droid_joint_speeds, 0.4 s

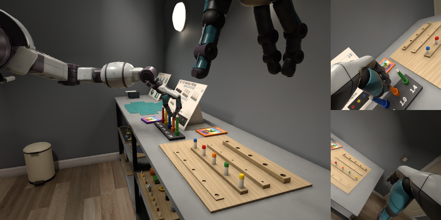R joints 42 108 -4 130 88 -61 43, 546 -408 406, 0 0 -100, 100 0 0, 119, tips 21 -14 152, 30 130 154, 6 130 155. L joints 78 65 -58 100 66 -52 13, 772 379 122, 5 0 -100, -94 34 -5, 0, tips 24 -52 152, 34 -68 154, 8 -66 153. Torso joints 463. Base. Camera 323 -657 415, 36 90 -23, 93 -37 -2

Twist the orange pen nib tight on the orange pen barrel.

[-0.01, 0.00, 0.01, 0.00, 0.00, 0.00, 0.00, 0.00, 0.000, 0.000, 0.000, 0.000, 0.000, 0.000, 0.000, 0.000, 0.000, 0.00, 0.00, 0.00, -0.01, 0.00, 0.00, 0.01, 1.00, 0.000, 0.000, 0.000, 0.000, 0.000, 0.000, 0.000, 0.000, 0.000, 0.000, 0.000, 0.000, 0.000]
